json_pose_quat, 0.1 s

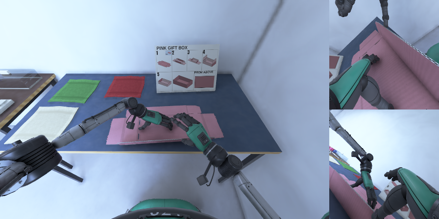R 402 -61 119, 62 53 -58, 44 37 82, 96, tips 13 -13 122, 21 106 124, 4 106 125, -13 107 122, -28 104 102. L 481 49 -3, 1 -2 -100, -1 100 -2, 96, tips 15 36 105, 21 -130 107, 4 -131 108, -13 -131 104, -31 -125 83. Base. Head 0 44. Camera 110 0 575, 67 0 -74, 0 -100 0
{"right": {"position": [0.402, -0.061, 0.119], "rotation": [0.194, 0.374, 0.805, 0.417], "gripper": 0.096, "thumb": [0.013, -0.013, 0.122], "index": [0.021, 0.106, 0.124], "middle": [0.004, 0.106, 0.125], "ring": [-0.013, 0.107, 0.122], "little": [-0.028, 0.104, 0.102]}, "left": {"position": [0.481, 0.049, -0.003], "rotation": [0.004, -0.005, 1.000, -0.008], "gripper": 0.096, "thumb": [0.015, 0.036, 0.105], "index": [0.021, -0.130, 0.107], "middle": [0.004, -0.131, 0.108], "ring": [-0.013, -0.131, 0.104], "little": [-0.031, -0.125, 0.083]}, "base": [0.000, 0.000, 0.000], "head": [0.000, 0.769]}

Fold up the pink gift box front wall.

{"right": {"position": [0.403, -0.061, 0.119], "thumb": [0.014, -0.010, 0.123]}, "left": {"position": [0.478, 0.051, -0.011], "rotation": [-0.002, -0.002, 1.000, 0.007], "thumb": [0.016, 0.036, 0.106], "index": [0.021, -0.129, 0.107], "middle": [0.006, -0.125, 0.113], "ring": [-0.012, -0.131, 0.104], "little": [-0.031, -0.125, 0.084]}, "head": [0.003, 0.767]}
